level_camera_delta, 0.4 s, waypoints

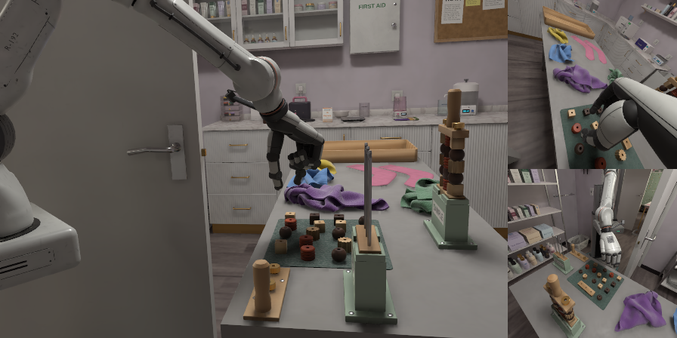R 76 250 1053, -9 99 10, 79 1 62, 24, tips 22 34 176, 22 98 178, 9 62 105, -14 57 94, -31 55 85. Base. Camera 1187, -1 20 98, 100 5 0

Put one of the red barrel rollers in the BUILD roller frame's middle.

R503612508500500500501t500499500i500500500m500500500r500499500l501500500 B500500500
